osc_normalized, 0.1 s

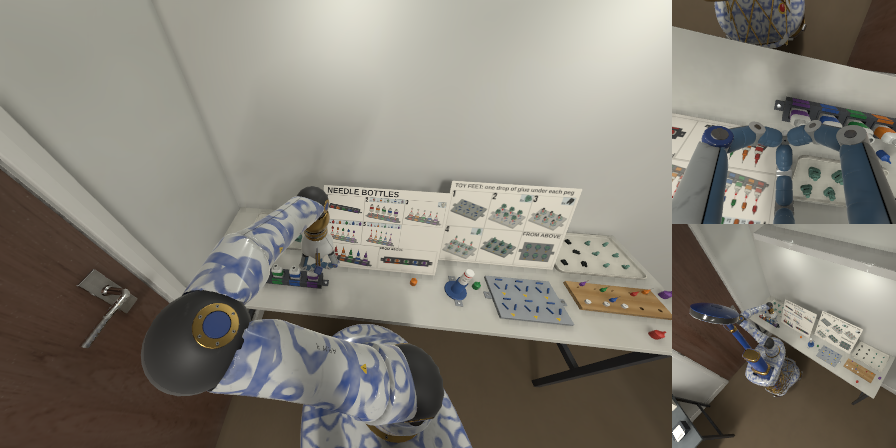R 397 107 925, 0 -2 -100, 59 81 -2, 8, tips 0 -11 133, 11 6 133, -11 7 133. Base. Camera 18 135 1508, 67 -14 -73, -20 -98 0

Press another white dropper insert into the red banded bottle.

[0.053, 0.138, -0.006, 0.000, 0.000, 0.000, 1.00, 0.000, 0.000, 0.000, 0.000, 0.000, 0.000, 0.000, 0.000, 0.000, 0.000, 0.000, 0.000]
